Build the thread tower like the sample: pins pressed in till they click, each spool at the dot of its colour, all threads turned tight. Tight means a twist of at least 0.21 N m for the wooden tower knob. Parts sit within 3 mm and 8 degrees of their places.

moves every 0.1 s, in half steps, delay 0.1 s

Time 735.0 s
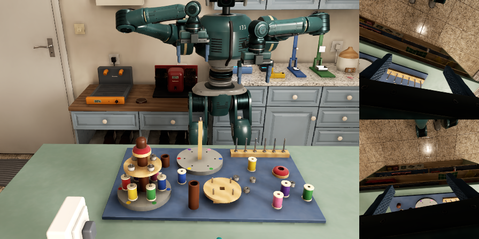C525 R517585589500600499599500512110e443544604 L578603565501600500599499511110e647547593

hold
B504498499
B514492495
B528483490
B540476485
B548472483
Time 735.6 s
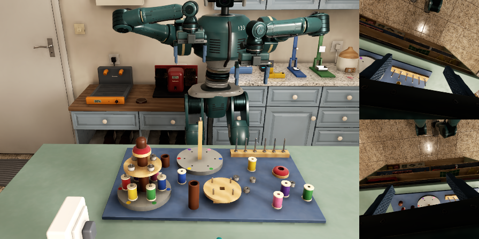C525 R512585582500600499600500510110e440544600 L573602557500600500600500509110e644547586

B550471482
B546473484
B538478486
B525485491
B511493496
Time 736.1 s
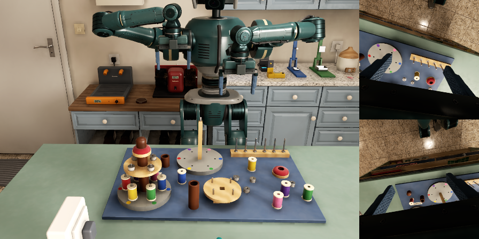C525 R495585559500600500600500504110e424544582 L554603530501600501600499503110e627547555

hold
B499501500
B501500499
B503499499
B504498498
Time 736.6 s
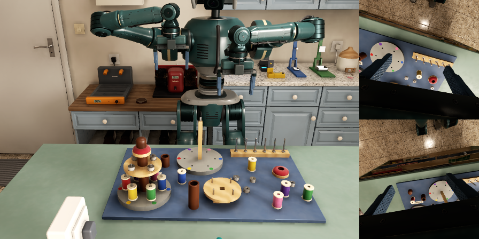C525 R494585559500600499600500504110e422544580 L553602529501600500600499503110e625547551

B505497498
B505496498
B506496498
B507496498
B507496498
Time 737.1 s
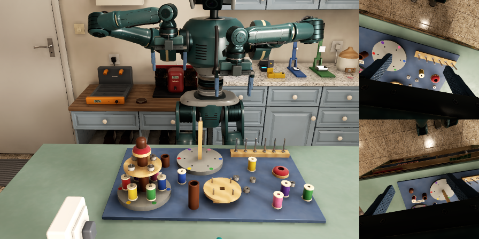C525 R492585556500600499600500503110e420544578 L551603526501600500600499502110e623547548

B507496497
B508496497
B509495497
B509495497
B509495497
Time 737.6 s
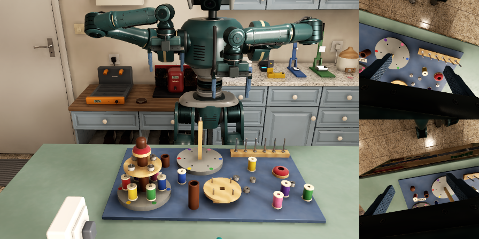C525 R489585552500600499600500502110e418544575 L548603522501600500600499501110e620547544

B509495496
B510494496
B510494496
B510494497
B509495497
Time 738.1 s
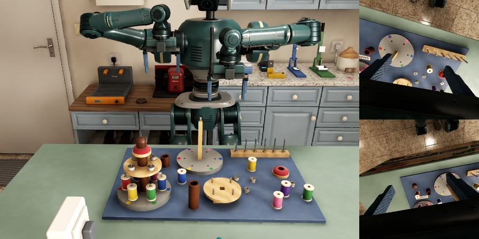C525 R485585548500600500600500501110e414544572 L543603517501600500600499500110e616547537

B509495497
B509495497
B509495497
B509495497
B508495497
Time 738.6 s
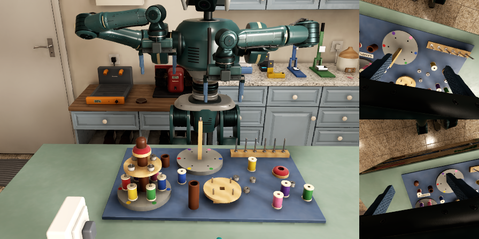C525 R481585544500600500600500499110e411544568 L540603512501600500600499499110e612547532

B508495497
B507496497
B506497498
B505497498
B505497498
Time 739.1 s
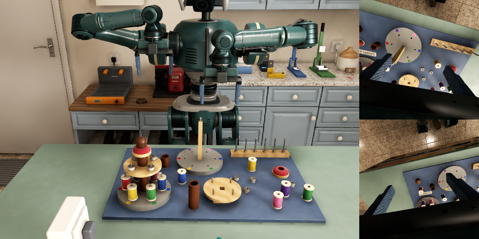C525 R479585540500600500600500499110e408544566 L536603508501600500600499498110e609547527

B505497498
B504498499
B503498499
hold
hold
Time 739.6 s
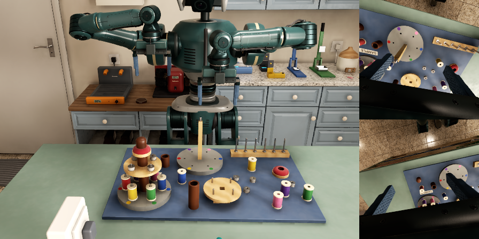C525 R477585539500600500600500498110e406544564 L535603506501600500600499497110e607547524

hold
hold
hold
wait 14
R500500500500546500460 L500500500500454500460
R500500500500592500460 L500500500500408500460
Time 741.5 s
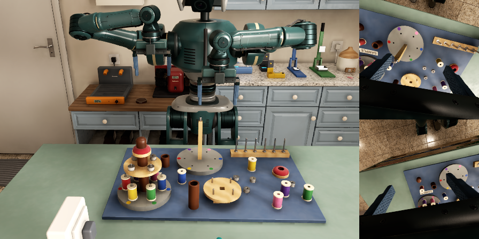C525 R477585539500600499600500498110e406544564 L535603506501600500600499497110e607547524

R500500500500614500460e502484510 L500500500500386500460
R502500501500614500500 L502500501500392500460
R502500501500616500500e501482512 L513502502500430500460
R500500500501616498460 L530506504502472501460
R500500500500616500460 L555516505504490504460e556510517
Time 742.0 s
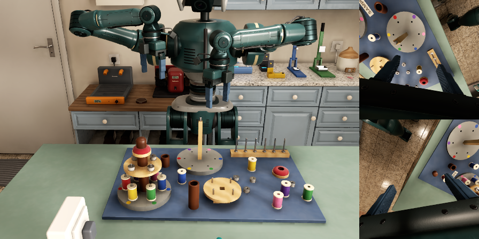C525 R477585539500600500557500418099e407540566 L535603506501600500570499571073e607544525

R500500500500608500460 L575526506507488508460e581520527
R497506496501570498464 L588530508511482514463e597528539
R488516487500530496500 L596534510512478517500
R474532476498514490500 L597536508513476518500
R461546467496518482500 L595536507515476519500
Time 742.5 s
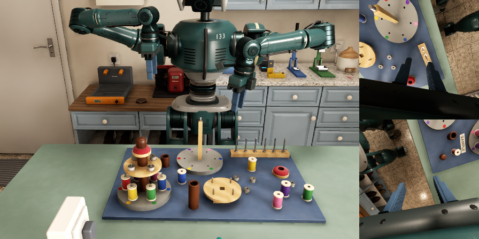C525 R476586538501600500486500401054e406539569 L555609508491599507559500581028e629550534

R450550462494524477500 L595536507514476521500
R446548460493526474500 L593538506512474521500
R446544460490528475500 L594542504509474522500
R446544460490528475500 L593548502509474522500
R447546458489528477500 L589552497508476520500
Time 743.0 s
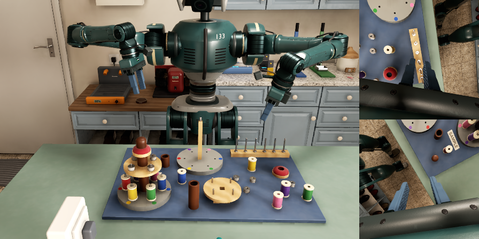C525 R463598528521597492465499406045e396557583 L580619510469594513539500592018e651562554

R450548457487528476500 L585554495506478519500
R458550459487526480500 L580554493505482516500
R464548464488522483500 L572554494503486513500e515510532
R478540473490516488500 L553552497
R487526482495510493500 L530546499
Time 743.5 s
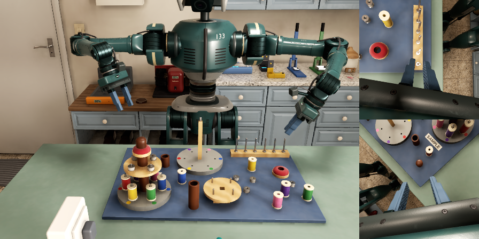C525 R451611517536590476444500417045e394568596 L601633509452587511522499598018e659569569

R495514493 L508538502
L496528500
L493514501
hold
hold
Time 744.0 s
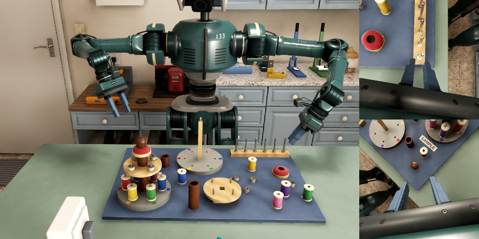C525 R449615515538588472441500419045e394569598 L604642510451587511521500598018e659570569

hold
L488518505
L477536511502500501500
L473542509
L480534504
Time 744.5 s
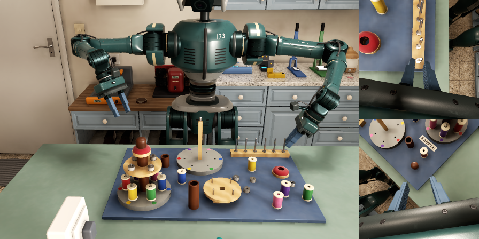C525 R449615515538588472441500419045e394569598 L601647511451586512521499598018e658571568

L487522503
L493512501
hold
hold
L500500500500500500482
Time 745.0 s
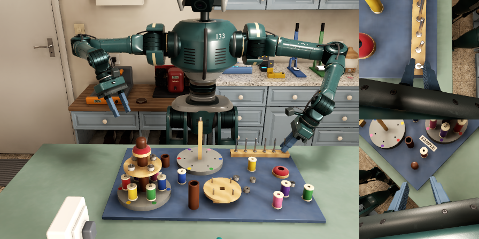C525 R449615515538588472441500419045e394569598 L598651511451586512521499598018e657573566

hold
hold
hold
hold
hold
L502482501
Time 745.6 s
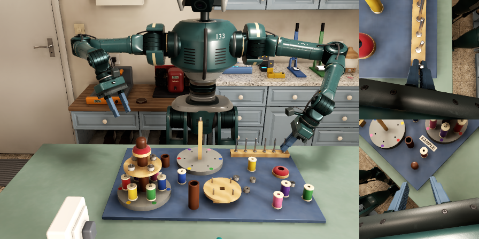C525 R449615515538588472441500419045e394569598 L598651511451586512521499598005e657573566

L500462500
L496444494
L490436484
L476440468
L458452454500500500500e481484453
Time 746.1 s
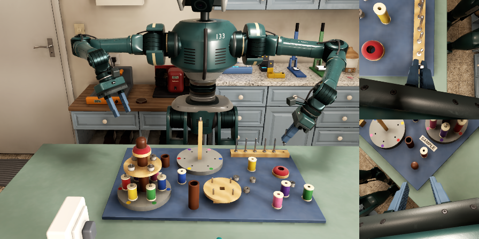C525 R449615515538588472441500419045e394569598 L597639509451586511521499598005e658571567

L432468453e469486436
L412480456e460490429
L400492468e456494431
L396498475
L394506480
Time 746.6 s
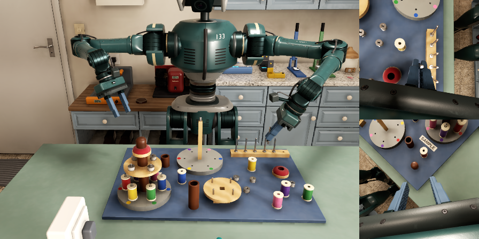C525 R449615515538588472441500419045e394569598 L577633498451587512521499598005e649568551

L394510485
L394516492
L396520497
L399528506e439508452
L407534512e439506456
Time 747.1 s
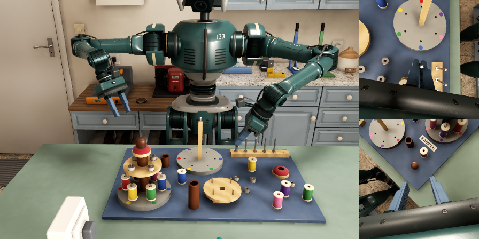C525 R449615515538588472441500419045e394569598 L549637496451587511521499598005e634569535

L422536517
L440534517
L464530513
L484524505
L496512500
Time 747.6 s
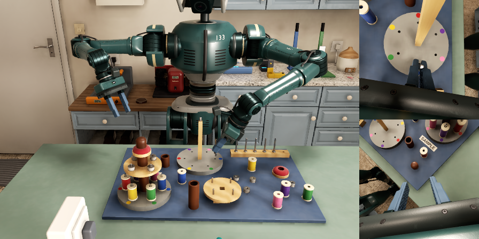C525 R449615515538588472441499419045e394570598 L533646499451587511521499598005e622572527

hold
hold
L502500501
hold
L500504500
L500508500
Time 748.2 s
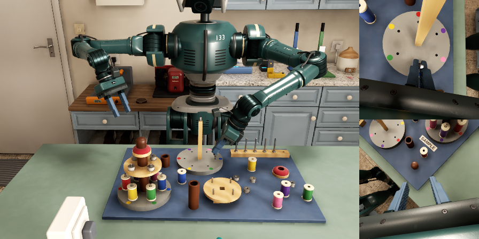C525 R449615515538588472441500419045e394570598 L533647499451587511521499598005e621573527

L500512500
L500514500
L503518499
L504522500
L507528499500500496500
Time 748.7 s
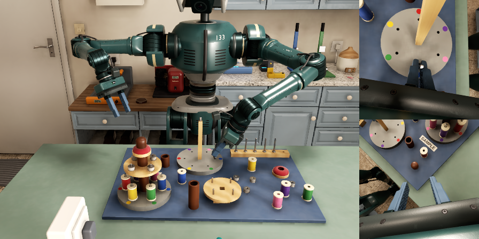C525 R449615515538588472441500419045e394570598 L533650499451586511521499598005e621575527

L510530498
L510526498
L510522498
L505508498
L502496501501498498500
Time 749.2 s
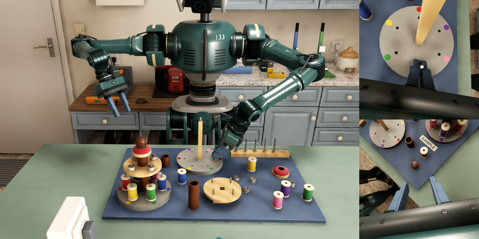C525 R449615515538588472441499419045e393570598 L532651499451586511521499598005e621576527

L500494500
L502492501500500500500
hold
hold
L502494501500500500513
hold
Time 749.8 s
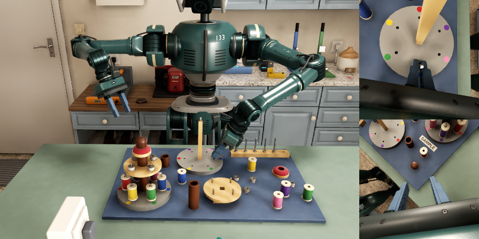C525 R449615515538588472441500419045e394570598 L532651499451587511520499598005e621576527

L502496501
hold
L500498500
L503484499
L507468499
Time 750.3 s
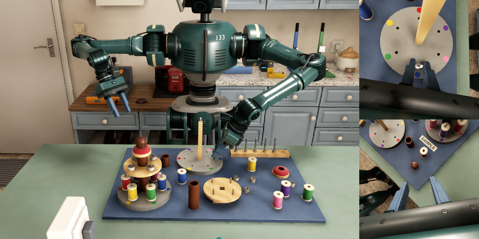C525 R449615515538588472441500419045e394570598 L533650500451587511520499598018e621575527

L521458497
L540458495
L565460495500492500500
Re500500500 L586464494500484500500e568474547
L596470496500476500500e573476556
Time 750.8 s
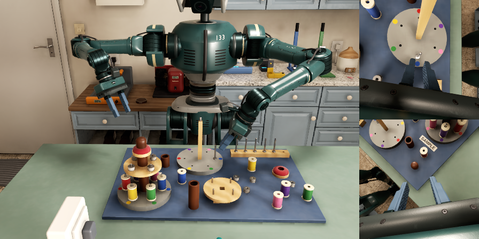C525 R449615515538588472441500419045e394570598 L541640499451587510518499598018e629570531

Re499500502 L598474500500472500500e573482568
L600476510500468500500e573488577
L599478516500466500500e573494588
L594480527500466500500e565496593
L595488538503466499500e561502602
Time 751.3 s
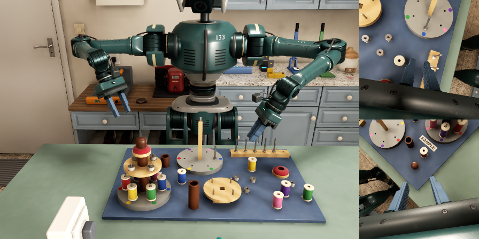C525 R449615515538588472441500419045e394570598 L567633500450586496492500600018e648566550

L590498545503468499500e554510607
L586510547500468500500e540514607
L575522542500472500500
L562528533501476498500
L539534520501484498500
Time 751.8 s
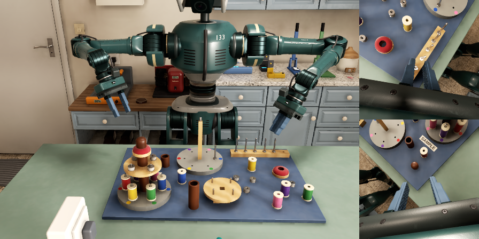C525 R449615515538588472441500419045e394570598 L590633511453586482463499593018e661568578

L520536510500488500500
L504532502500492500500
L496524498500494500500
L495512497
hold
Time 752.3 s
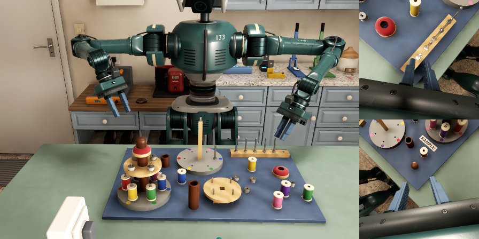C525 R449615515538588472441500419045e394570598 L594641514456587477453500589018e662570583

hold
hold
L490520493
L481538488
L478542487
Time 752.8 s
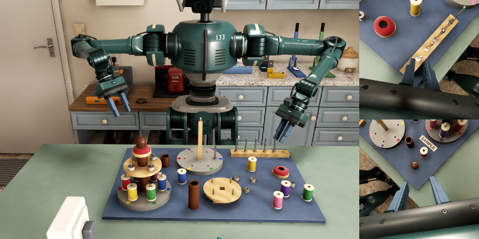C525 R449615515538588472441500419045e394570598 L593644513456587477453500588018e662570581

L483534489
L489522495
L495512497
hold
hold
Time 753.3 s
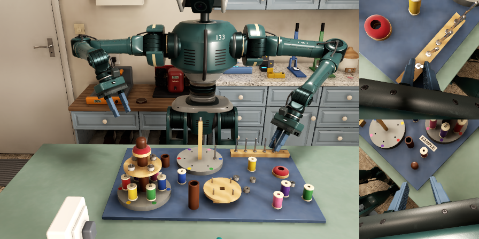C525 R449615515538588472441500419045e394570598 L590651511456587477453499588018e660571574

hold
L500498500503498499482
hold
L500500500500500500500
hold
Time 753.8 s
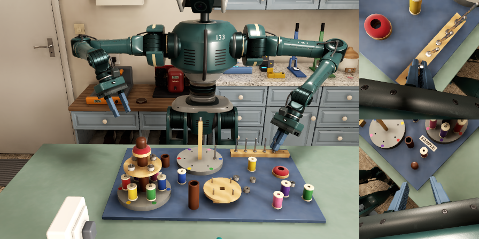C525 R449615515538588472441500419045e394570598 L590651511456587478452499588005e660571573

hold
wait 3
L500484500
L498464499
L496440496
L490430488
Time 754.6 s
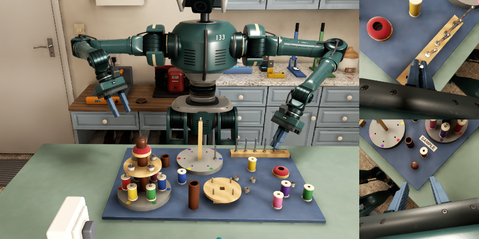C525 R449615515538588472441500419045e394570598 L590647511456587477453499588005e660571575

L476428472
L457438461e482476451
L436456462
L420474471
L408496488
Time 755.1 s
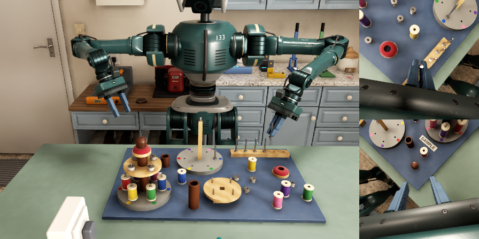C525 R449615515538588472441500419045e394570598 L581631504456587477453499588005e658566567

L399510501
L397522509e448494420
L399526514e441496421
L399530519e435502423
Re499502502 L402530523
